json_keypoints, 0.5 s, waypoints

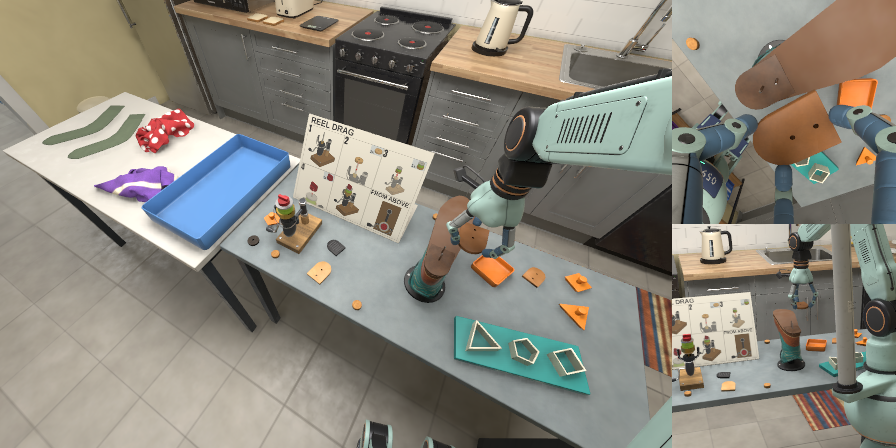R 441 29 1035, -1 0 -100, 29 -96 0, 68, tips 0 -36 147, 46 27 147, -32 18 146. Base. Camera 45 228 1517, 59 15 -79, 25 -97 0
{"arm": {"points": [442.3, 29.5, 1154.8, 428.6, 71.1, 1034.7, 453.9, -13.2, 1034.9], "thumb": [0.0, -35.9, 146.6], "index": [46.4, 26.8, 146.7], "middle": [-31.9, 18.0, 146.2]}, "base": [0.0, 0.0, 0.000]}

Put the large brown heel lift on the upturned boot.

{"arm": {"points": [431.6, 72.5, 1112.8, 423.0, 107.4, 992.6, 441.4, 36.8, 992.9], "thumb": [0.0, -34.5, 146.0], "index": [44.4, 25.9, 146.7], "middle": [-29.8, 16.9, 145.6]}, "base": [-0.4, 0.0, 0.000]}
